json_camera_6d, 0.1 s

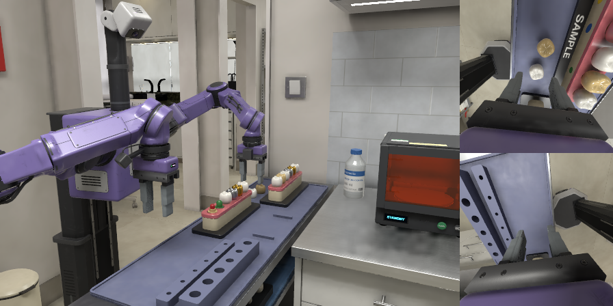R -167 129 878, 1 98 20, -89 -8 44, 45. L 78 91 1344, 1 98 20, 89 8 -44, 55. Base. Camera 445, -1 -98 -21
{"right": {"position": [-0.167, 0.129, 0.878], "rotation": [-0.448, 0.187, -0.874, -0.894, -0.084, 0.440], "gripper": 0.045}, "left": {"position": [0.078, 0.091, 1.344], "rotation": [0.452, -0.184, 0.873, 0.892, 0.084, -0.444], "gripper": 0.055}, "base": [0.000, 0.000, 0.000]}

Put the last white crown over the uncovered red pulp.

{"right": {"position": [-0.167, 0.129, 0.878], "rotation": [-0.448, 0.186, -0.874, -0.894, -0.084, 0.440], "gripper": 0.045}, "left": {"position": [0.080, 0.105, 1.347], "rotation": [0.451, -0.189, 0.872, 0.892, 0.082, -0.444], "gripper": 0.055}, "base": [0.000, 0.000, 0.000]}
